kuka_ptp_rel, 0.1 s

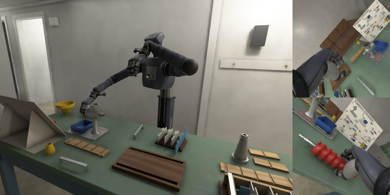R joints 39 54 -58 93 -131 31 -163, 601 -257 28, 21 10 -97, 89 40 23, 37, tips 16 21 124, 20 75 125, 4 72 125, -13 69 122, -27 86 110. L joints 97 52 -64 129 66 -105 72, 476 199 389, 16 6 -98, -98 -11 -17, 26, tips 15 -26 124, 21 -68 126, 4 -67 125, -12 -68 121, -28 -70 109. Torso joints 708. Base. Camera 1055 938 487, -66 -70 -25, -73 68 3

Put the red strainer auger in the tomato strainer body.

R: PTP_REL {A1 0.98, A2 0.94, A3 -0.10, A4 1.48, A5 1.62, A6 0.79, A7 -0.66}
R: GRIP(22.4)
L: PTP_REL {A1 0.03, A2 0.02, A3 0.03, A4 0.06, A5 0.05, A6 -0.04, A7 0.04}
